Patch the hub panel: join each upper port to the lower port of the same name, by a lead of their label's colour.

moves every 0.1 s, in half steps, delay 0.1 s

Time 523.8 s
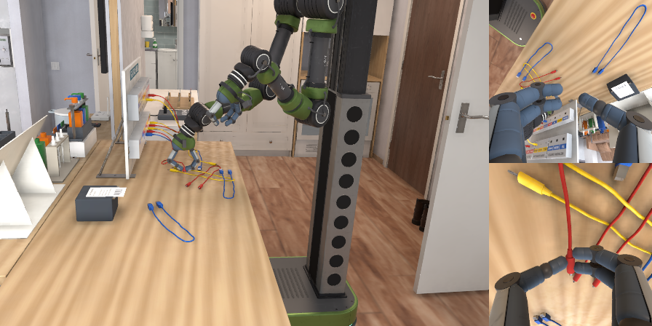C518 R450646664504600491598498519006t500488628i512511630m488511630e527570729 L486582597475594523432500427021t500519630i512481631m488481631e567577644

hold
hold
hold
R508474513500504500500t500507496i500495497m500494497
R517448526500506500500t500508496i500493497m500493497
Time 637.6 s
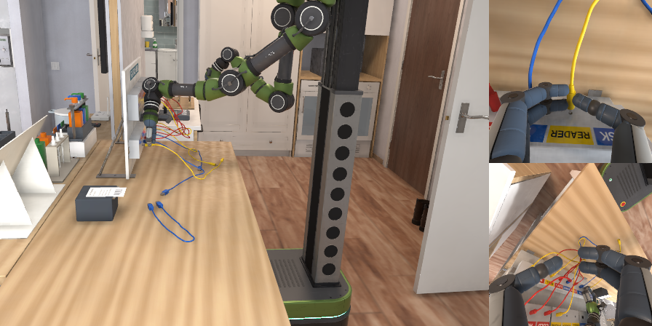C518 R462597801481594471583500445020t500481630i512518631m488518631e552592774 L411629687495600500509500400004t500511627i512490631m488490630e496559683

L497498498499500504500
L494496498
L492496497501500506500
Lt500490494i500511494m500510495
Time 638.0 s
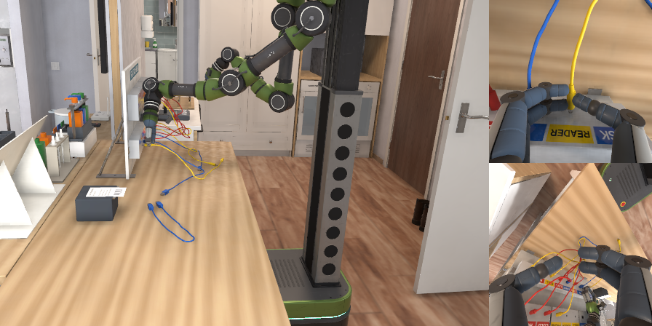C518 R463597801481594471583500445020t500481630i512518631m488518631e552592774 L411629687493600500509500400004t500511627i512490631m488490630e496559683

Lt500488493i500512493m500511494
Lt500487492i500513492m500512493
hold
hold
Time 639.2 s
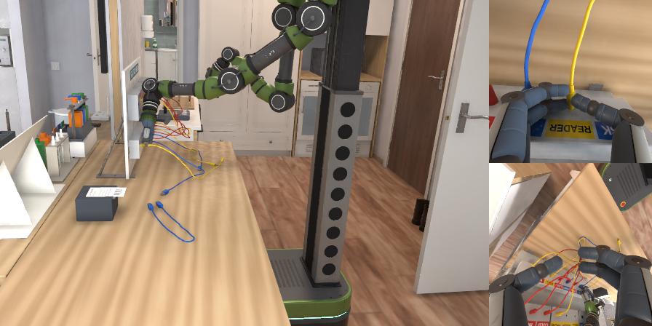C518 R463597801481594471583500445020t500481630i512518631m488518631e552592774 L408630687489599499508500400002t500509626i512490630m488490631e494557683

L491494496
L495494497
L497494498
hold
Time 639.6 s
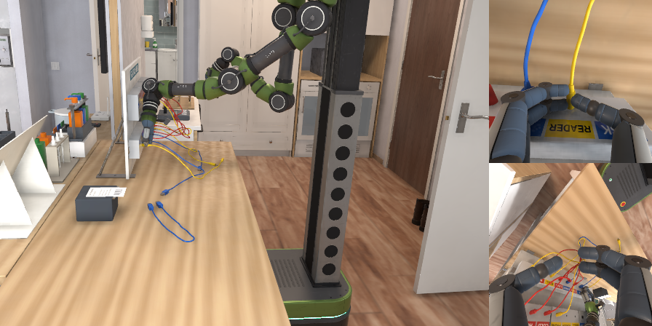C518 R463597801481594471583500445020t500481630i512518631m488518631e552592774 L408630687489599499508500400002t500509626i512490630m488490631e495558683

hold
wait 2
L495494497t500490493i500511494m500510494
Lt500500499i500501500m500501500
Lt500502500i500499500m500499500
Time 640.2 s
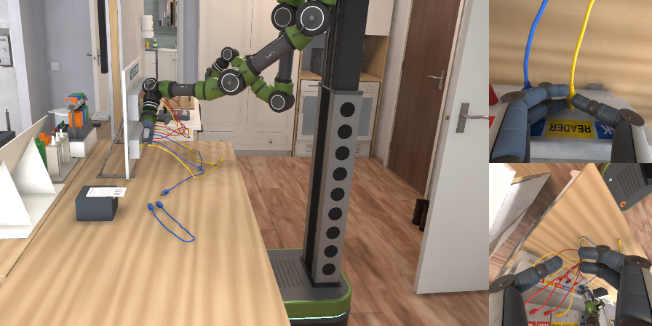C518 R463597801481594471583500445020t500481630i512518631m488518631e552592774 L408629687489599499508500400003t500510626i512489631m488490631e495559683

Lt500503500i500498500m500497500
Lt500503500i500497499m500496499
Lt500507501i500493499m500492499
Lt500508502i500493499m500491500
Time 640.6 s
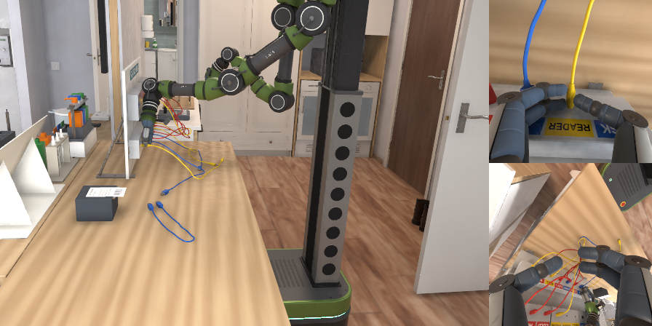C518 R462597801481594471583500445020t500481630i512518631m488518631e552592774 L408629686488599499508500400009t500513626i512486631m488488630e495559683

Lt500505503i500495500m500491501
Li500498500m500492501
hold
L508488503i500501500m500495501
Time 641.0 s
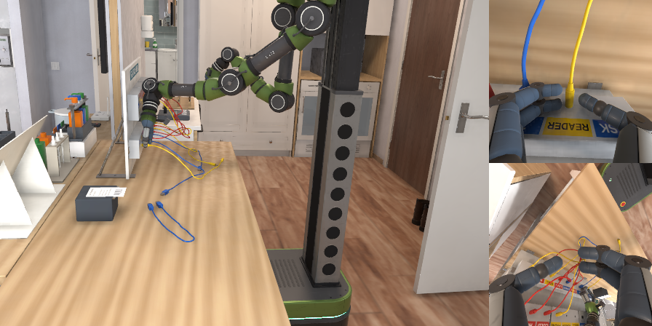C518 R463597800481594471583500445020t500481630i512518631m488518631e552592774 L408629686488599499508500400021t500519629i512481630m488481630e495559683

L524472504
L548456503
L575446502m500501500
L597448499501500503500m500504500
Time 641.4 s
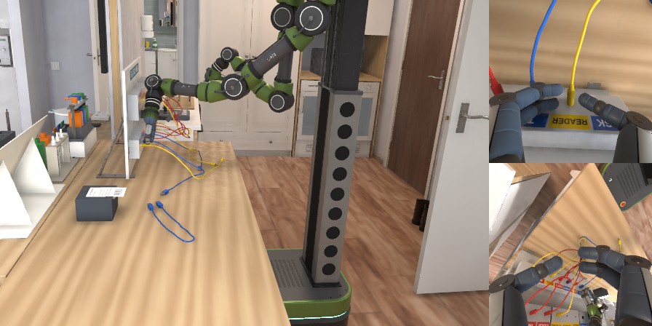C518 R462597801481594471583500445020t500481630i512518631m488518631e552592774 L411625687488599499508500400023t500519629i512482630m488477631e499563682

L610456496501500510500
L619468490499500519500
L630480481498498528500
L638488469498496532500
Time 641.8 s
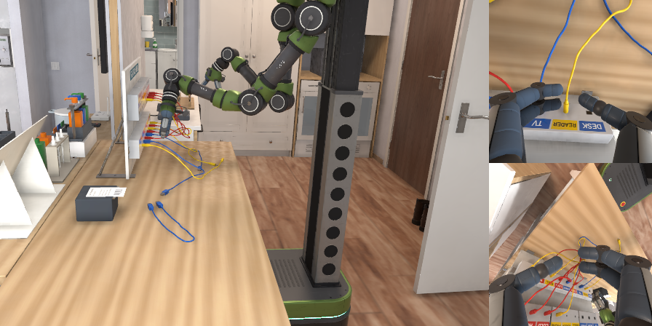C518 R462597801481594471583500445020t500481630i512518631m488518631e552592774 L430618686479598499508501400021t500519629i512482630m488481631e521580678

L646496458497490534500
L647500451496486531500
L642504448494484527500
L631506450494486523500
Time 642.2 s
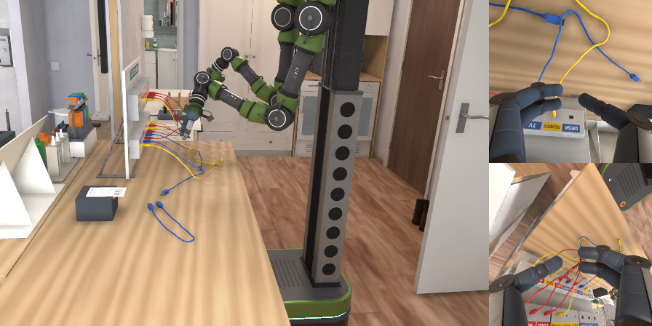C518 R463597801481594471583500445020t500481630i512518631m488518631e552592774 L450618680464593496513501401021t500519629i512482630m488481631e542589672

L615508454495488518500
L595508462497492515500
L576506469
L553504478
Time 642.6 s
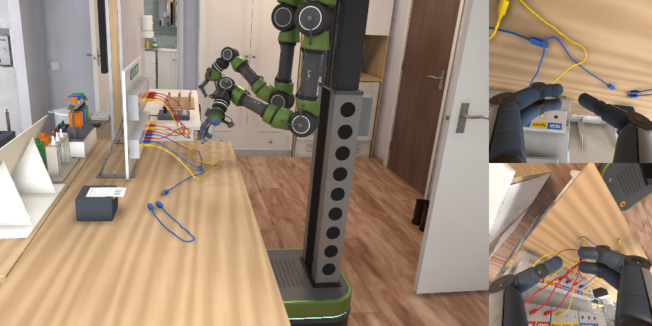C518 R463597800481594471583500445020t500481630i512518631m488518631e552592774 L467619673455589491519500402021t500519629i512482630m488481631e564592664

hold
hold
hold
hold
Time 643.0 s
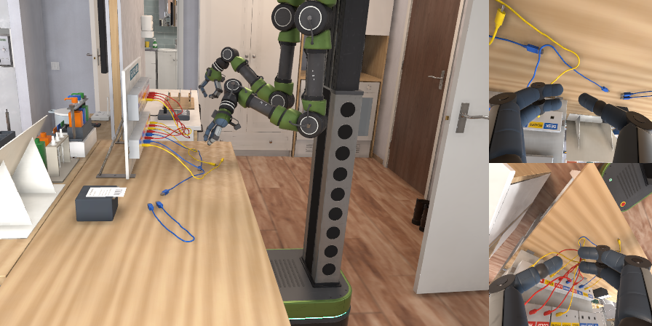C518 R462597800481594471583500445020t500481630i512518631m488518631e552592774 L472619671454588491520500402021t500519629i512482630m488481631e571592661

L503498499
R503490499e500492500 L503490499e500492500
R503476499e500476500 L503476499e500476500
R503456499e499460502 L503456499e500460500
R503440499e496450502 L503440499e497450501
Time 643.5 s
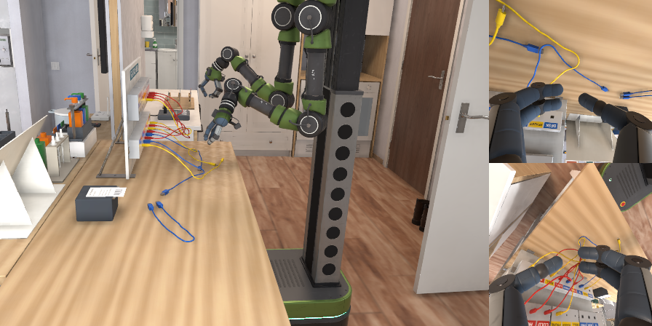C518 R462596800481594471583500445020t500481630i512518631m488518631e552591774 L472618671454588491520500402021t500519629i512482630m488481631e571591661

R503432499e492446504 L503434499e496446502
R503436499e495444504 L503436499e497446501
R503438499e496444502 L501440498e497444501
R501442498e499444502 L501442498e499444502
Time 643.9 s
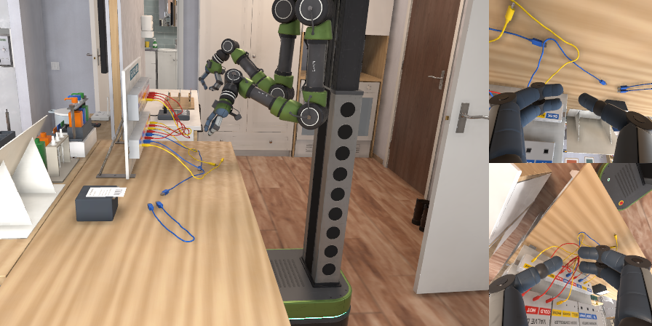C518 R463586800481594471583500445020t500481630i512518631m488518631e551583774 L472608671454588491520500402021t500519629i512482630m488481631e571583661

R501444498e500444500 L501444498e500444500
R501444498e500444500 L503444499e500444500
R503448499e503444499 L503448499e500444500
R503458499e508446496 L503458499e503444499
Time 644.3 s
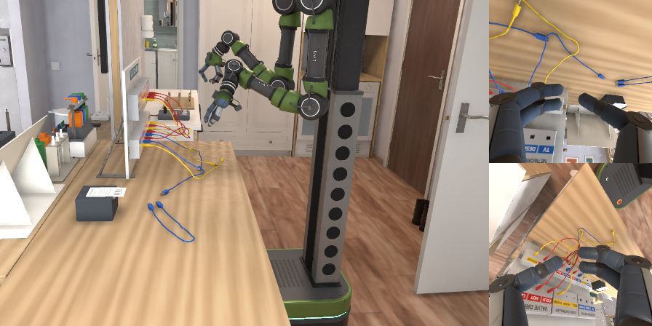C518 R462577800481594471583500445020t500481630i512518631m488518631e551574774 L472599671454588491520500402021t500519629i512482630m488481631e571574662

hold
R503488499
hold
hold
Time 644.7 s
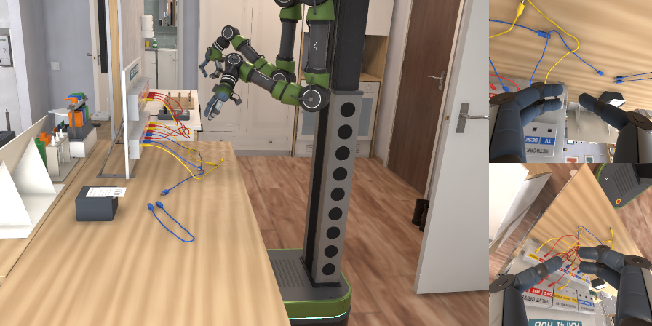C518 R462572800481594471583500445020t500481630i512518631m488518631e552567774 L472595671454588491520500402021t500519629i512482630m488481631e571567661

hold
B500495500
B501483498
L502498504 B501470497
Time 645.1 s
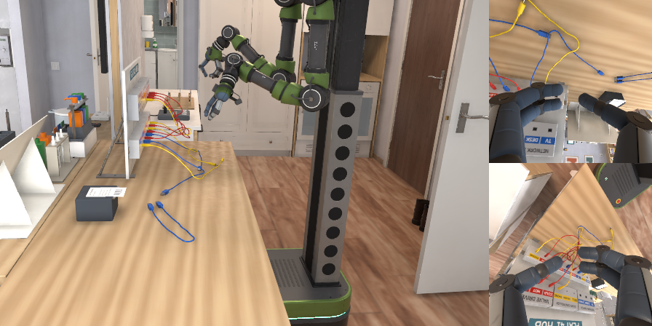C518 R462572801481594472583500445020t500481630i512518631m488518631e552567775 L472594672454588491520501402021t500519629i512482630m488481631e571567662

B501464497
B501468497
B501480498
hold
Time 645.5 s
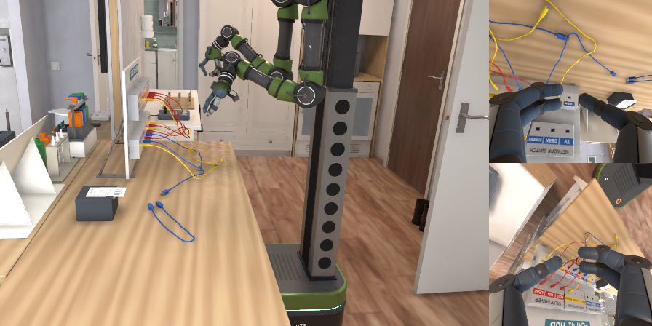C518 R460573820481594471583499444020t500481630i512518631m488518631e550567790 L469594691454588491519499402021t500519629i512482630m488481631e568567677

hold
hold
hold
hold
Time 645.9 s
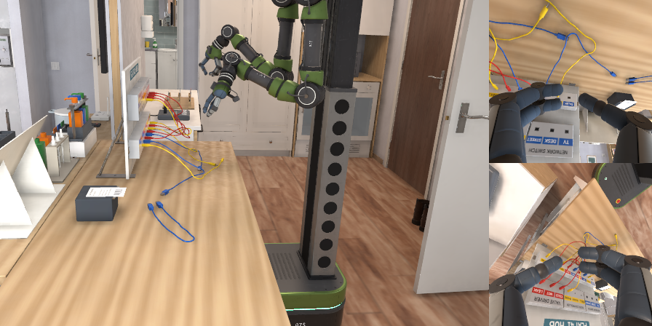C518 R461571815481594472583500444020t500481630i512518631m488518631e550567790 L470595686454588492519501402021t500519629i512482630m488481631e569567677

hold
hold
hold
hold
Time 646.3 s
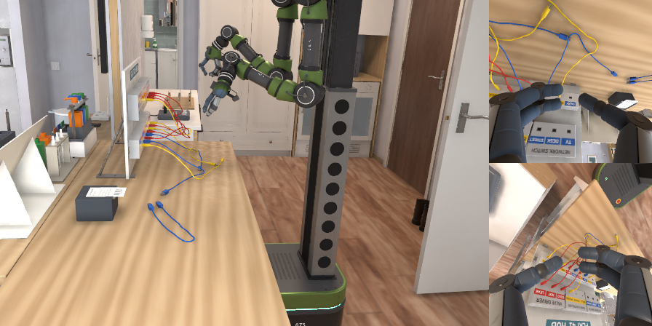C518 R461573818481594471583500444020t500481630i512518631m488518631e550567790 L469594689454588491519500402021t500519629i512482630m488481631e568567677

hold
hold
hold
hold
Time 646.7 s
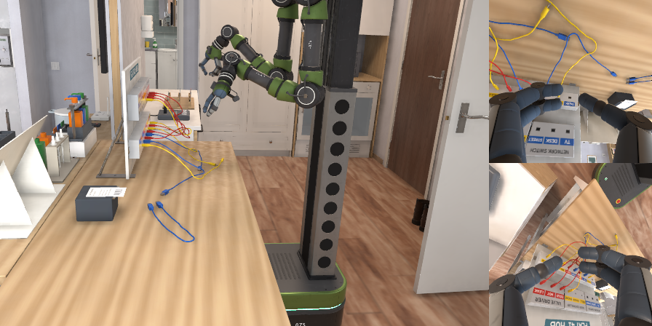C518 R461572817481594472583500444020t500481630i512518631m488518631e550567790 L469594687454588492519500402021t500519629i512482630m488481631e568567677

L504522517502494501500
L508546529502484504500
L511564538511472512500
L512570541522460521500
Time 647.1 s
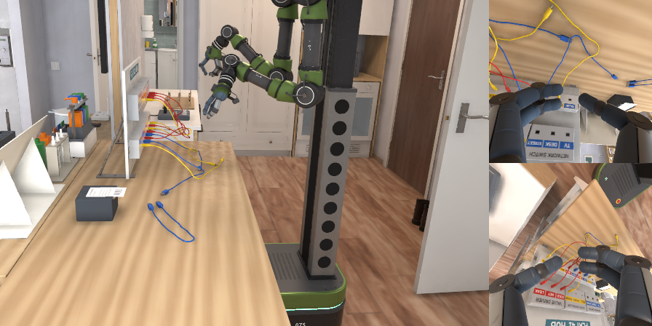C518 R461572817481594472583500444020t500481630i512518631m488518631e550567790 L470600691453587490526503403021t500519629i512482630m488481631e568567677

L511566538534450525500
L510560533543442526500
L509550527551436521500
L507542522553432518500
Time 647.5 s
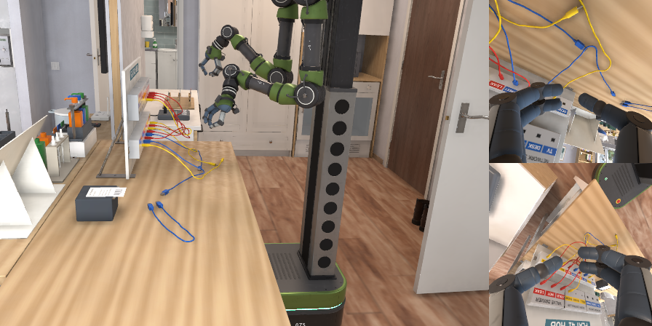C518 R461572817481594472583500444020t500481630i512518631m488518631e550567790 L471609697445583492547523415021t500519629i512482630m488481631e569567676

L507534519553430513500
L505530518552428508500
L505528518550428504500
L504526517549426498500
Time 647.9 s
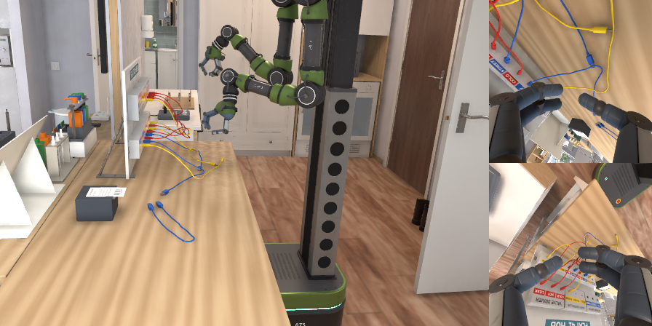C518 R461572817481594472583500444020t500481630i512518631m488518631e550567790 L471615700441581493571547448021t500519629i512482630m488481631e569567676

L505524515547426494500
L505524515545424489500
L502526516541424484500
L502528516539424480500
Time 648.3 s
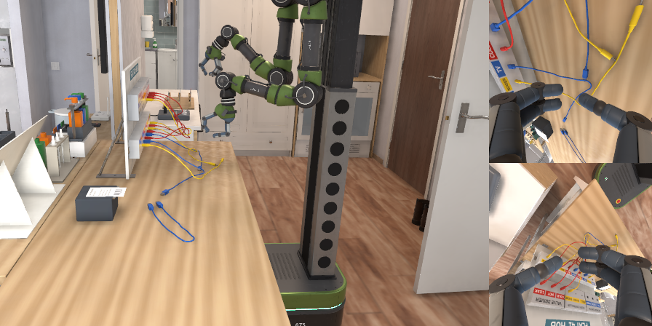C518 R461572817481594472583500444020t500481630i512518631m488518631e550567790 L472619703447584491585552494021t500519629i512482630m488481631e567567678

L501530517536424474500
L501530517532424469500
L501534520528426461500
L500538522524428456500
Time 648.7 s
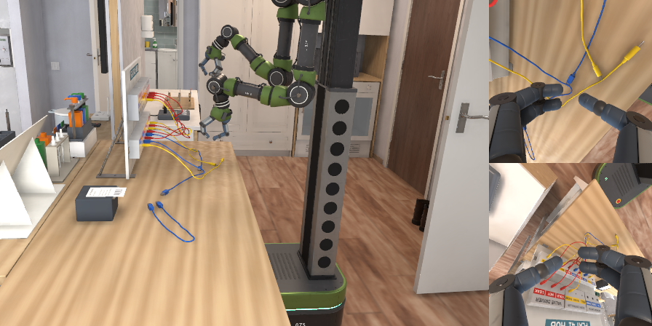C518 R461572817481594472583500444020t500481630i512518631m488518631e550567790 L472624705464593489584537539021t500519629i512482630m488481631e561567680

L499546523517432449500
L501554524512436445500
L502564523508440455500
L505570522505446470500
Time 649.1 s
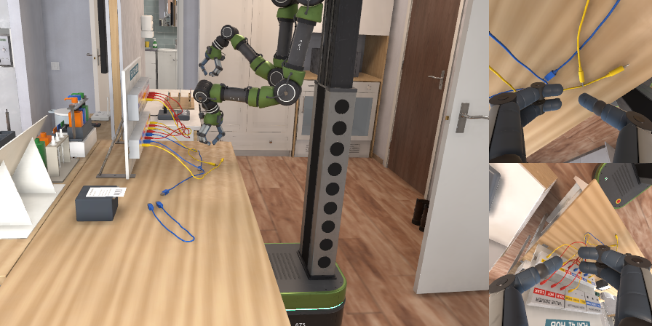C518 R461572817481594472583500444020t500481630i512518631m488518631e550567790 L472634710498600490567508574021t500519629i512482630m488481631e545566684

L505566515503462485500
L506556509
L503540502
L503526499502496501500
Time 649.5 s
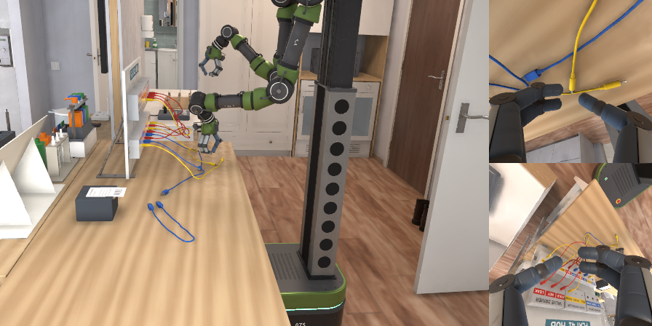C518 R461572817481594472583500444020t500481630i512518631m488518631e550567790 L473643712507599492554503584021t500519629i512482630m488481631e541565684

hold
hold
hold
L503500499
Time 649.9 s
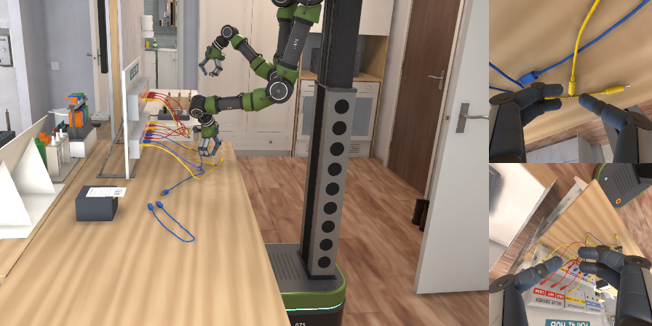C518 R461572817481594472583500444020t500481630i512518631m488518631e550567790 L473645712507599492553503585021t500519629i512482630m488481631e541565684

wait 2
L504522498500498500500
L507542497500496500500
L507550497
L504546498
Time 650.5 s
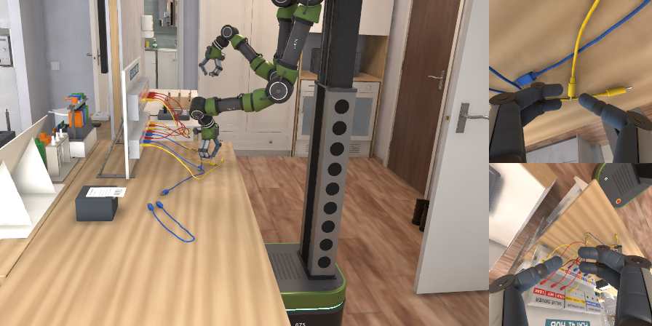C518 R461572817481594472583500444020t500481630i512518631m488518631e550567790 L473648712507599492553503585021t500519629i512482630m488481631e540565684

L501536498502498501500
L501526498
L503518499
L503512499
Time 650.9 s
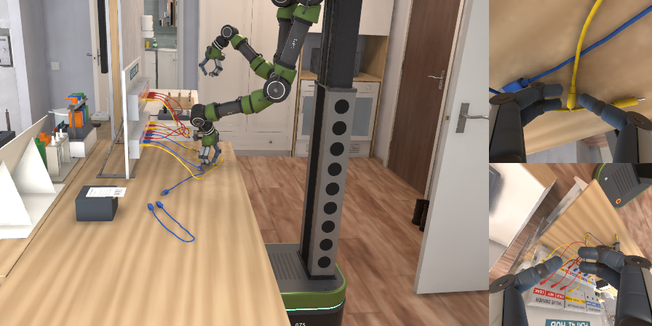C518 R461572817481594472583500444020t500481630i512518631m488518631e550567790 L473655711507600493552502586021t500519629i512482630m488481631e538564685

L503506499500500500500
L501506498t500501501
hold
Lt500502502
